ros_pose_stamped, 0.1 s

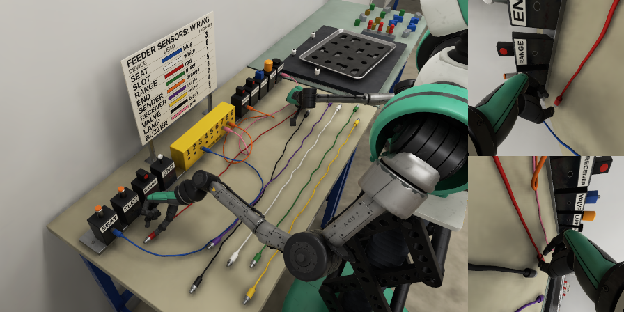R 466 -375 19, -14 -70 -70, 98 -20 1, 6, tips 15 32 124, 16 62 125, 7 44 73, -10 40 66, -21 39 59. L 557 423 39, 6 70 -71, -100 9 1, 12, tips 15 -27 124, 16 -66 125, 6 -43 74, -10 -40 66, -22 -39 59. Base. Camera 55 764 840, 40 -61 -69, -84 -55 -1
right_pose: {position: {x: 0.4659, y: -0.3746, z: 0.0186}, orientation: {x: 0.716, y: 0.582, z: -0.297, w: 0.245}}
right_gripper: {position: 0.0055}
right_thumb: {thumb_x: 0.0149, thumb_y: 0.0322, thumb_z: 0.1237}
right_index: {index_x: 0.0155, index_y: 0.0617, index_z: 0.1249}
right_middle: {middle_x: 0.0066, middle_y: 0.0438, middle_z: 0.0734}
right_ring: {ring_x: -0.0101, ring_y: 0.0400, ring_z: 0.0656}
right_little: {little_x: -0.0210, little_y: 0.0388, little_z: 0.0593}
left_pose: {position: {x: 0.5570, y: 0.4235, z: 0.0391}, orientation: {x: -0.623, y: 0.683, z: 0.258, w: 0.278}}
left_gripper: {position: 0.0123}
left_thumb: {thumb_x: 0.0152, thumb_y: -0.0274, thumb_z: 0.1241}
left_index: {index_x: 0.0156, index_y: -0.0664, index_z: 0.1252}
left_middle: {middle_x: 0.0061, middle_y: -0.0430, middle_z: 0.0737}
left_ring: {ring_x: -0.0099, ring_y: -0.0405, ring_z: 0.0661}
left_little: {little_x: -0.0215, little_y: -0.0389, little_z: 0.0591}
base: {forward: 0.0000, left: 0.0000, turn_left: 0.000}

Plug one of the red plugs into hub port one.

right_pose: {position: {x: 0.4744, y: -0.3764, z: 0.0183}, orientation: {x: 0.717, y: 0.582, z: -0.296, w: 0.245}}
right_gripper: {position: 0.0103}
right_thumb: {thumb_x: 0.0144, thumb_y: 0.0291, thumb_z: 0.1243}
right_index: {index_x: 0.0147, index_y: 0.0636, index_z: 0.1253}
right_middle: {middle_x: 0.0066, middle_y: 0.0441, middle_z: 0.0739}
right_ring: {ring_x: -0.0096, ring_y: 0.0403, ring_z: 0.0664}
right_little: {little_x: -0.0207, little_y: 0.0386, little_z: 0.0596}
left_pose: {position: {x: 0.5568, y: 0.4243, z: 0.0308}, orientation: {x: -0.617, y: 0.689, z: 0.256, w: 0.281}}
left_gripper: {position: 0.0099}
left_thumb: {thumb_x: 0.0152, thumb_y: -0.0284, thumb_z: 0.1241}
left_index: {index_x: 0.0156, index_y: -0.0654, index_z: 0.1252}
left_middle: {middle_x: 0.0060, middle_y: -0.0431, middle_z: 0.0735}
left_ring: {ring_x: -0.0099, ring_y: -0.0404, ring_z: 0.0654}
left_little: {little_x: -0.0213, little_y: -0.0389, little_z: 0.0591}
base: {forward: 0.0002, left: 0.0000, turn_left: 0.000}
